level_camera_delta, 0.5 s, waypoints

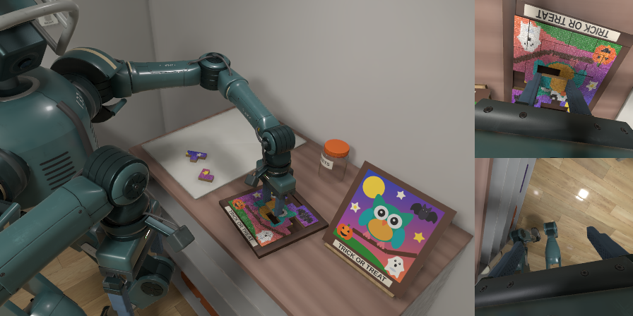R -145 506 349, 0 100 0, -20 0 -98, 110. L 97 703 708, 0 100 0, -49 0 87, 44. Base. Camera 756, 0 61 79, 100 -1 0

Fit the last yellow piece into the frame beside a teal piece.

R500500500 L499513488500500500497 B500500500
